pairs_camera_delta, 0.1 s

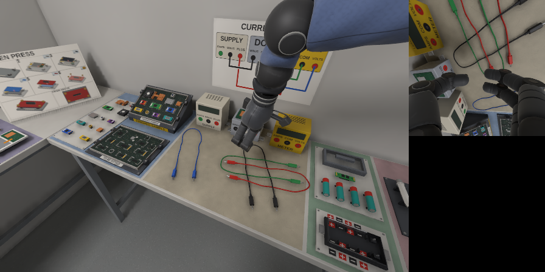R 152 9 615, 0 58 81, -65 62 -45, 27, tips 0 -27 158, 15 23 160, -15 23 160. Camera 529, 0 -76 -65

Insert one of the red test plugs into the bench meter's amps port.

position x=-15 y=+24 z=+16 rotation rx=-5.1 ry=-10.2 rz=-13.3 grip=-2 thumb thumb_x=+0 thumb_y=+0 thumb_z=+1 index index_x=+0 index_y=-1 index_z=+0 middle middle_x=+0 middle_y=-1 middle_z=+0
